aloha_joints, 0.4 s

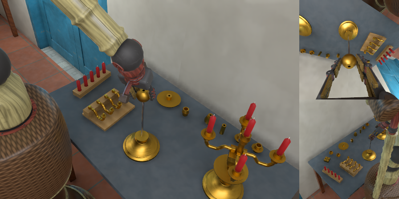R joints 44 -22 61 100 43 41 -106, 428 -206 1049, 40 23 -88, -50 87 0, 50. Torso joints 290. Base. Camera -22 -741 1700, 48 53 -70, 77 -64 4
[0.762, -0.386, 1.057, 1.748, 0.746, 0.722, -1.855, 0.38, 0.290, 0.000, 0.000, 0.000]

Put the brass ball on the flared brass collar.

[0.762, -0.346, 1.141, 1.709, 0.819, 0.662, -1.949, 0.31, 0.290, 0.000, 0.000, 0.000]
